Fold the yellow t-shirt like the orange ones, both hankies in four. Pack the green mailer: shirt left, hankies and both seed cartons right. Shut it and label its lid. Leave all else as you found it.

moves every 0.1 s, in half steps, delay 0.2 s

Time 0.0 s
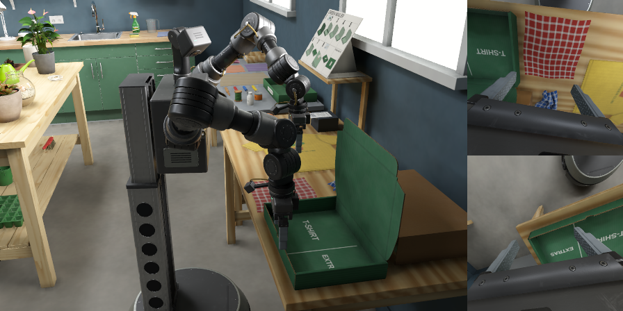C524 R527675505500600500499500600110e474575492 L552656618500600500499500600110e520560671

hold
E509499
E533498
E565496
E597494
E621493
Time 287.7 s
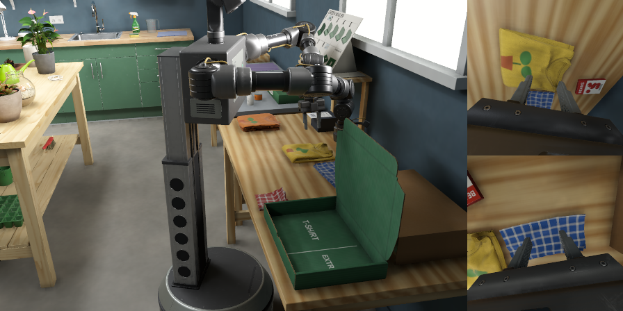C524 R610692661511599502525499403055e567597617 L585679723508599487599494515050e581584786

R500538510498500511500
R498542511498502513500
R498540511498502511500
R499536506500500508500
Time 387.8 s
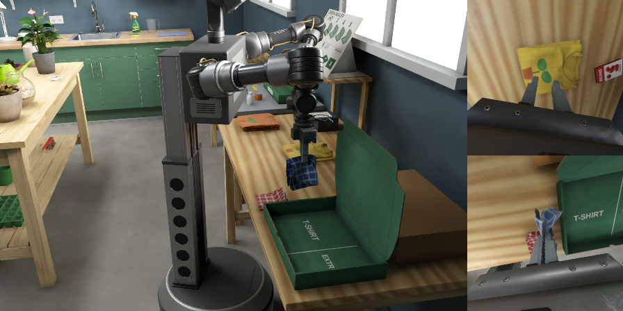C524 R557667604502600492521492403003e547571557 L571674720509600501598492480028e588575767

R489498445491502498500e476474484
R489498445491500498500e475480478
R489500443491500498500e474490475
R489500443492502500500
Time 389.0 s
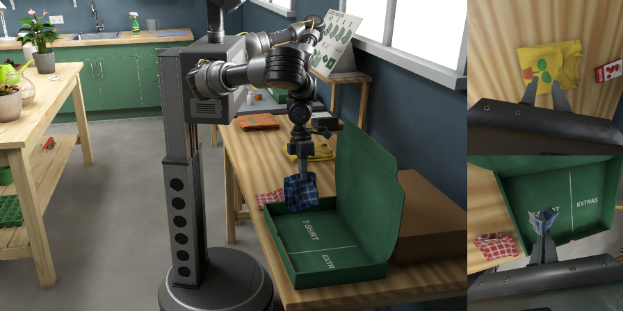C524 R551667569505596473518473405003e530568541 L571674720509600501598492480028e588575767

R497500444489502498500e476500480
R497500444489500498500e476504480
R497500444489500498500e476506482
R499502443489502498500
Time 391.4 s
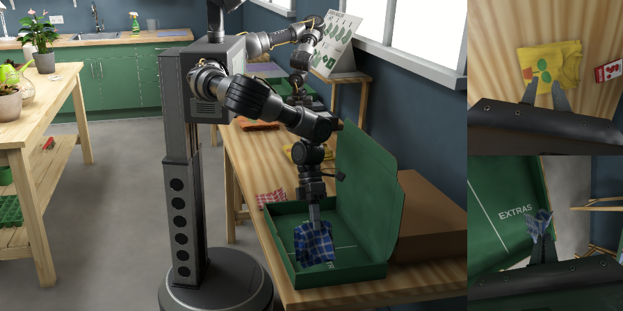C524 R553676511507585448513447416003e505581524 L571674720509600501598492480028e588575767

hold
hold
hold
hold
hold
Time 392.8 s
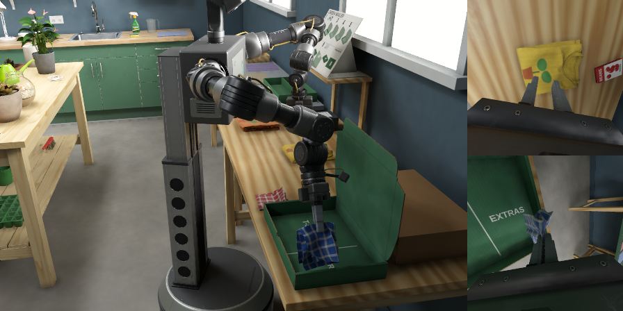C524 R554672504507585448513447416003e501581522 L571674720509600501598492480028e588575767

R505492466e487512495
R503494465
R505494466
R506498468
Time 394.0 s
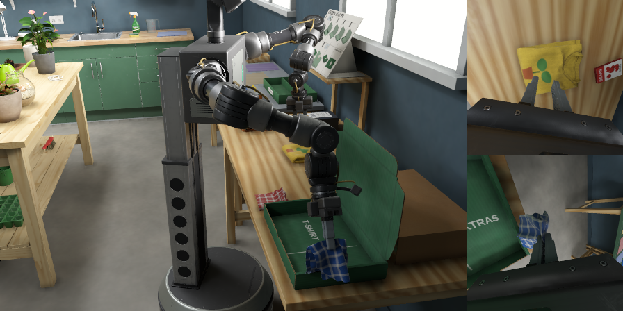C524 R557673485507585448513447416003e498586521 L571674720509600501598492480028e588575767

R498532513
R498528519
R497526523
R497520525
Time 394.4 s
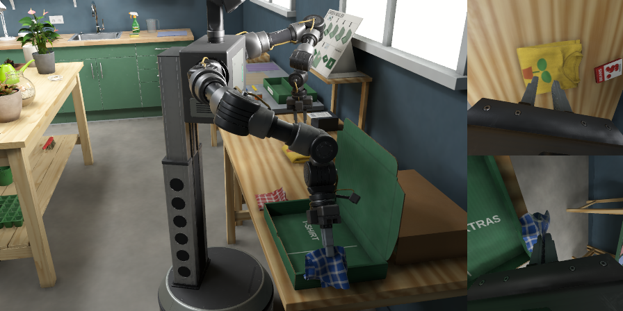C524 R557681487507585448513447416003e499591521 L571674720509600501598492480028e588575767

R495520527
R495518527
R496518529
R496518529
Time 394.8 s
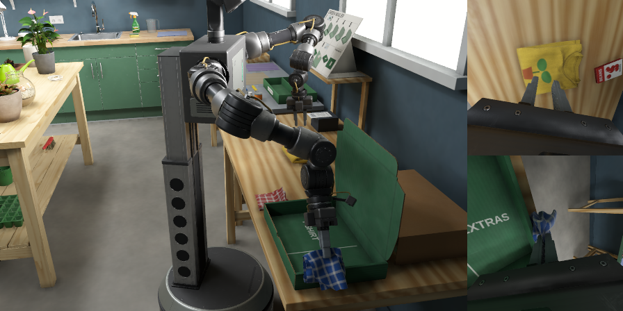C524 R556685493507585447513447416003e500593521 L571674720509600501598492480028e588575767

R496518529
R496518529
R494520530
R496520529
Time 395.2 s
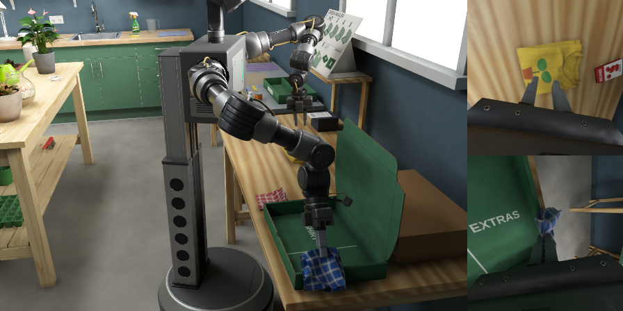C524 R555689499508585448512447416003e502594522 L571674720509600501598492480028e588575767

R495518527
R495520527
R495520527
R497518523
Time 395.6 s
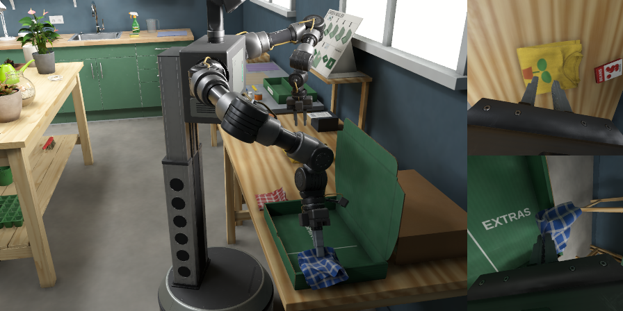C524 R554693504507585448513447416003e504597523 L571674720509600501598492480028e588575767

R496514521
R497510515
R498506511
R499504506
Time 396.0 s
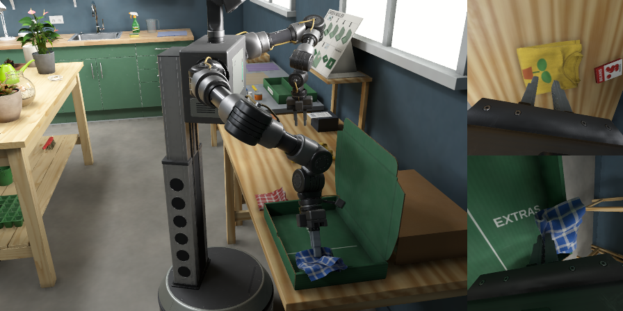C524 R554696509507585448513447416003e506598524 L571674720509600501598492480028e588575767

hold
hold
hold
hold
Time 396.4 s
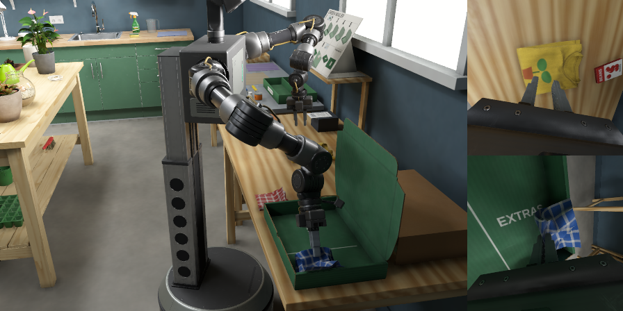C524 R554697509507585448513447416003e507599524 L571674720509600501598492480028e588575767

hold
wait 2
R500500502
R499502506
R498504511e509498504
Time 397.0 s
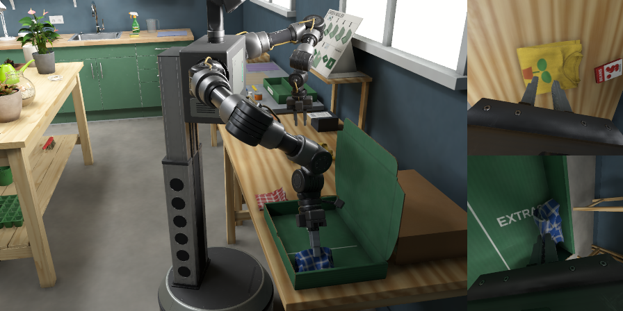C524 R554697510507585448513447416003e507599524 L571674720509600501598492480028e588575767

R498506513e511498504
R499508515
R497510517
R496510519
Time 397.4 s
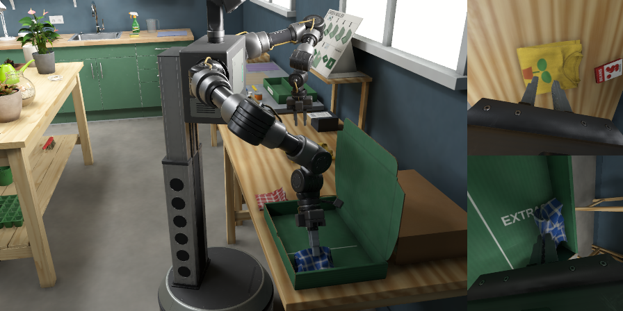C524 R553698512508585448513447416003e509599524 L571674720509600501598492480028e588575767

R498510521
R498510521
R498510519
R498510519
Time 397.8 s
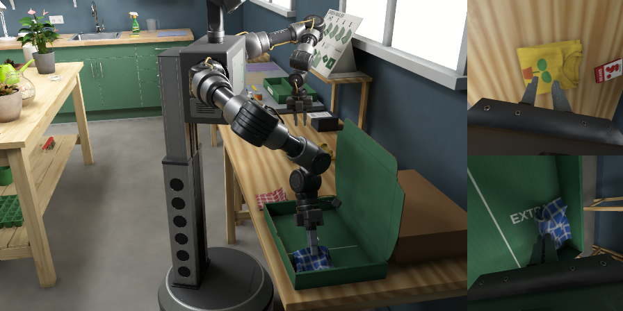C524 R553700516508585448513447416003e511600526 L571674720509600501598492480028e588575767

R498510519
R498510521
R496512521
R498510519
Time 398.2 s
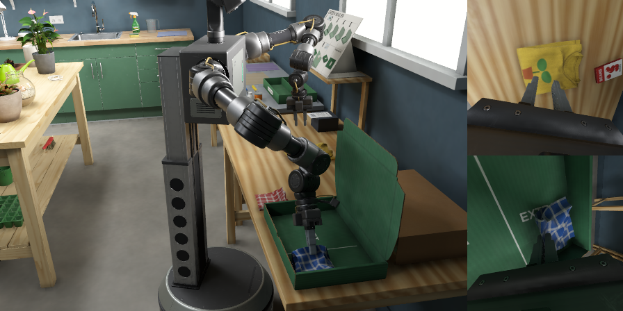C524 R552702520507585448513447416003e513602527 L571674720509600501598492480028e588575767

R498508513
R500506510
R498504509
hold
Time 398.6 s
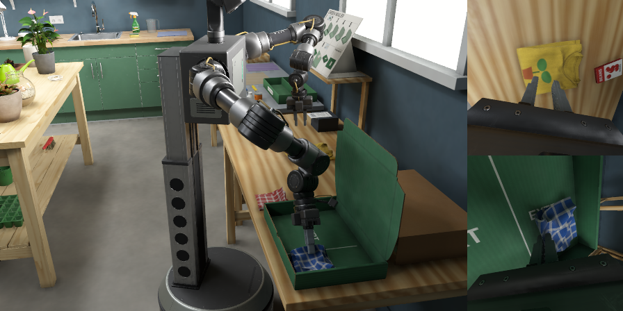C524 R552704523507585448513447416003e515603528 L571674720509600501598492480028e588575767

hold
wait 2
R500500500502500500500
R500500500504500499506
R500500500508500500500
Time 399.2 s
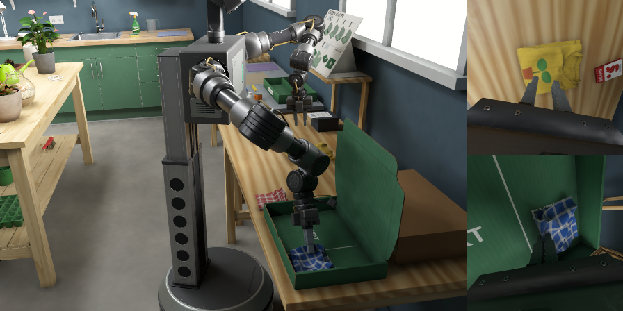C524 R552705524507585448513448416003e515603528 L571674720509600501598492480028e588575767

R500500502511500502512
R500500502513500502500
R498502502515500503505
R499502506517500503500
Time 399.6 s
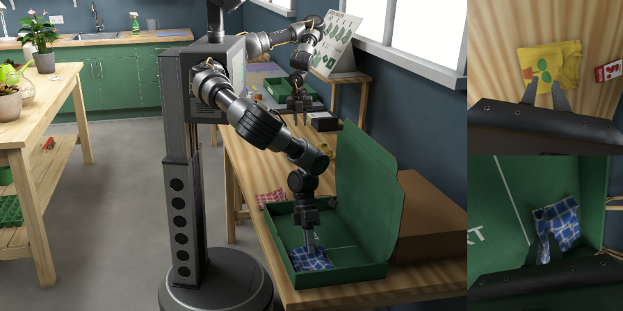C524 R552705524507588453513452413015e513603527 L571674720509600501598492480028e588575767

R498502511517500503504
R499502515519500502500
R497502517519500502500
R498502519519500502500
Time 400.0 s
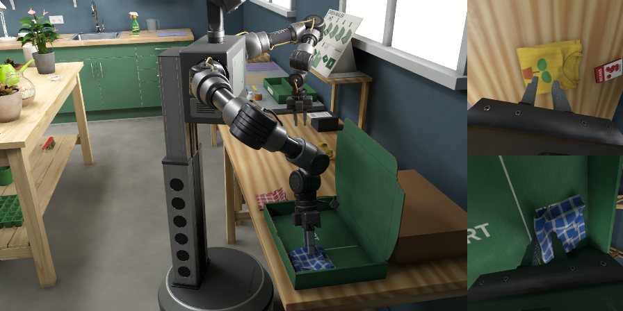C524 R552705526505594465514465407024e508601525 L571674720509600501598492480028e588575767

R496502521519500502500
R496502521519500502500
R496502521519500502503
R498502519517500503500
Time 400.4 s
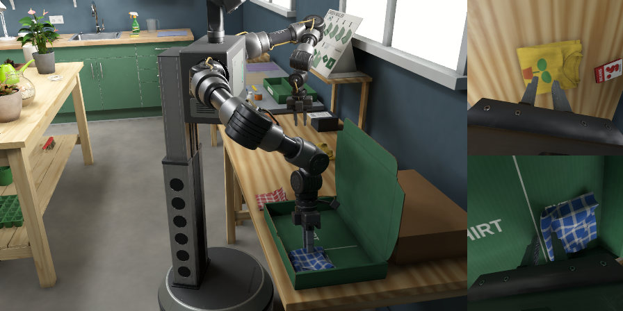C524 R551706529503597476514476404024e506601524 L571674720509600501598492480028e588575767

R497502517515500501500
R498500513511500502500
R498500509506500501500
R499500506504500501500
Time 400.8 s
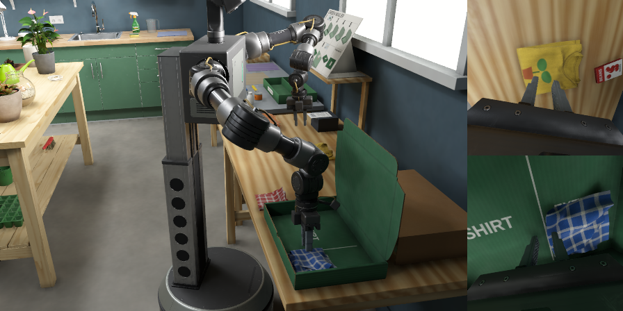C524 R550706533502599488514488402027e504601523 L571674720509600501598492480028e588575767

hold
hold
hold
R500490500
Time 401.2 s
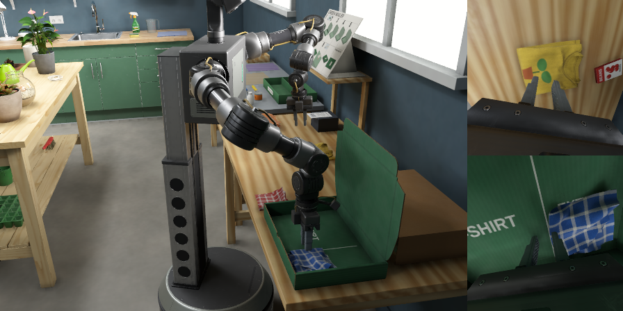C524 R550706534501599490514490402027e504601523 L571674720509600501598492480028e588575767

R500480502
R499468504e495480497
R498460509e495474497
R495450517
R492448530502500500500
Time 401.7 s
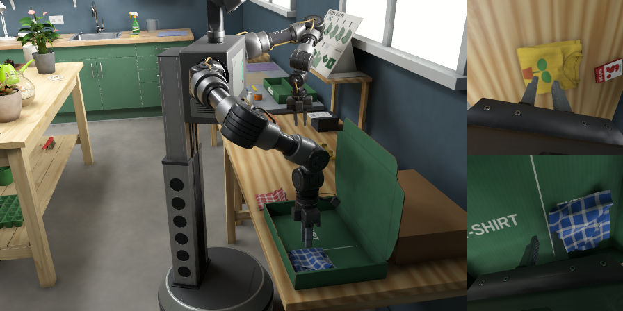C524 R550702535501599490515490402027e503598522 L571674720509600501598492480028e588575767

R484456544504500501500
R480466555507500503500
R479474559507500503500
R478478562509500502500
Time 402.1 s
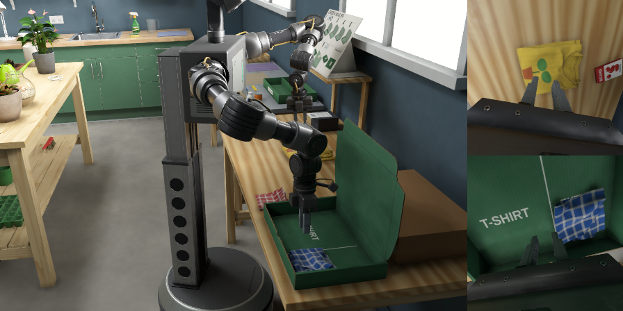C524 R548692542501600492515492401027e501594522 L571674720509600501598492480028e588575767

R478480564508500500500
R478482564508500500500
R478486564506500501500
R481490565504500501504
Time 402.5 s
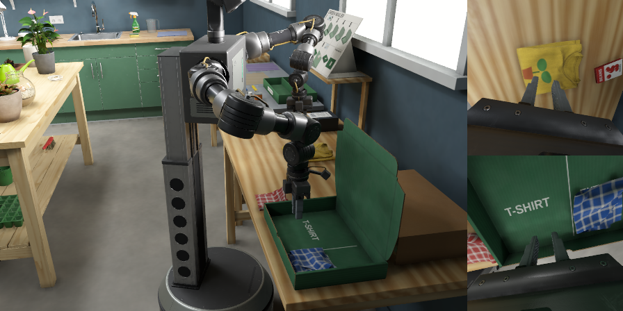C524 R544687555501600497515497401027e501593522 L571674720509600501598492480028e588575767

R483494567e538492515
R483496567502500502504
R483498567
R483502567500500502503
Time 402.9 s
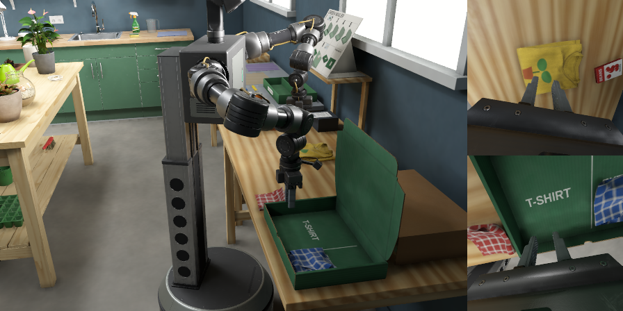C524 R540685568501600499515499401035e508592524 L571674720509600501598492480028e588575767

R482504565
R482504565500500500504
R483504567e568500541 Le498500500
R485504566e575488550
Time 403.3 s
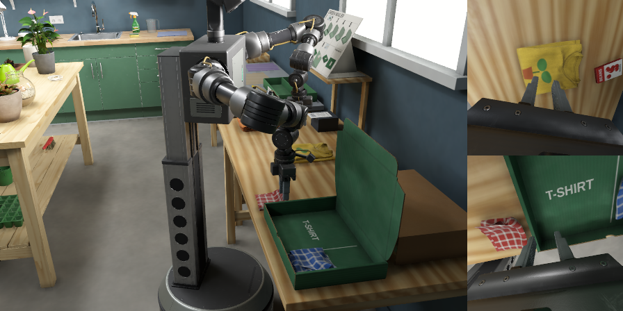C524 R536686581500600499514499401042e521593530 L571674720509600501598492480028e588575767

R487502558e567488550
R488502549502498500504e556492546 Le498496498
R489506539e550478547
R493502524e546456548
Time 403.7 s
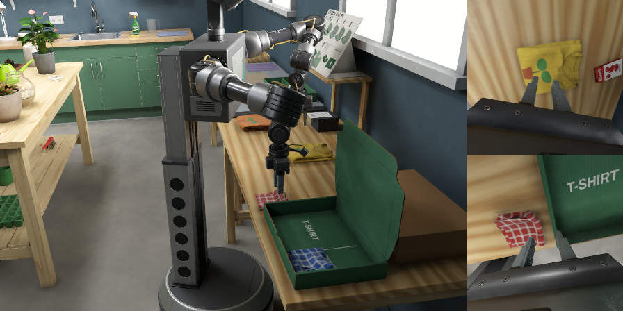C524 R533686594500600499514499401046e535592541 L571674720509600501598492480028e589575766

Re529458533
hold
R498502500500500502500
R500502498
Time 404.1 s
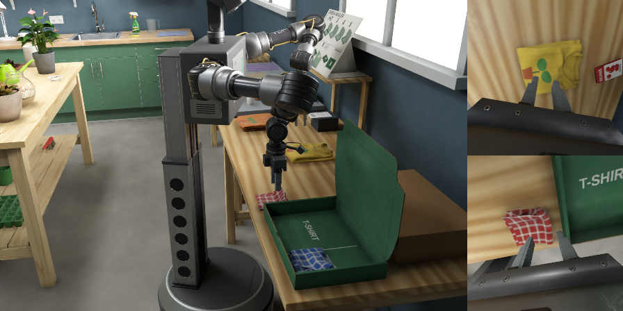C524 R532687599501600500515500401046e541586547 L571674721509600501598492480028e588575767

hold
hold
R498502500
R498508500500502500497
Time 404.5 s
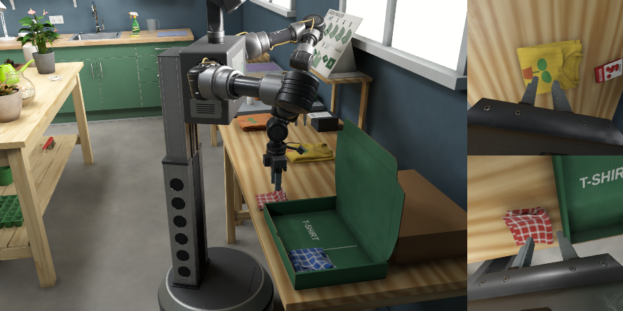C524 R532687598500600500515500401046e541586547 L571674720509600501598492480028e588575767

R498514498502502500500e492522489
R500516498504502499495e486528482
R499520496e482530481
R497524496504502501496e482532479
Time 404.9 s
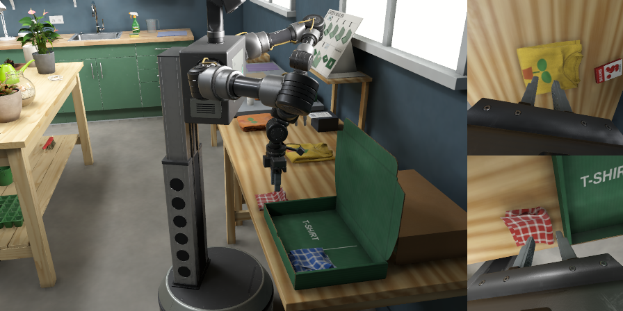C524 R532689598500600501514501401040e540589545 L571674720509600501598492480028e588575767

R495530497504502501500e477538478
R497532496504502501496e477536478
R495536497504502501500e480534480
R495538497506502501500
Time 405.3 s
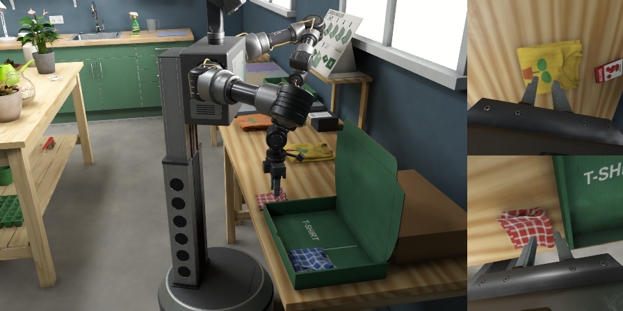C524 R531694598499600504513504401032e535596541 L571674720509600501598492480028e588574767

R498534498504502499500e476540484
R500534498e477548488
R500532500
R498528500
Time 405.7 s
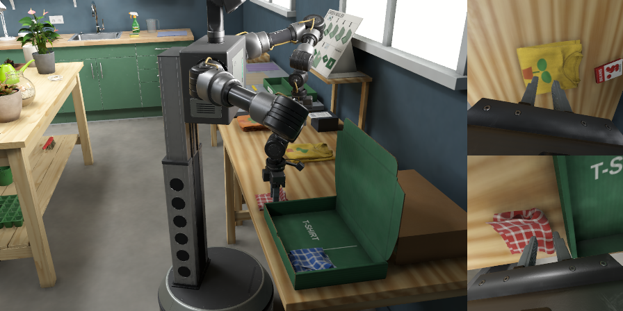C524 R531702597499600507511507401032e531605538 L571674720509600501598492480028e588575767

R500522500
R500518500
R500514500
R500510500
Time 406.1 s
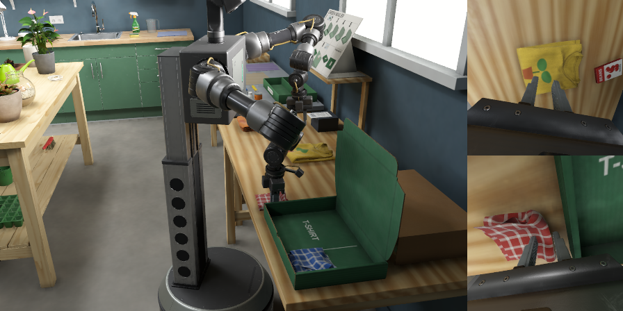C524 R531707597499600506511506401032e530610538 L571674720509600501598492480028e588575767

hold
R498502500
hold
hold
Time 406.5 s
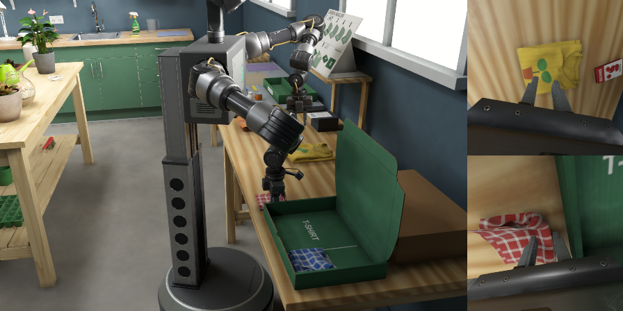C524 R531709597499600506511506401032e529610538 L571674720509600501598492480028e588575767

R498502502502500502496
R499502504502500502492
R499502506
R499502504500500500494
R499502506
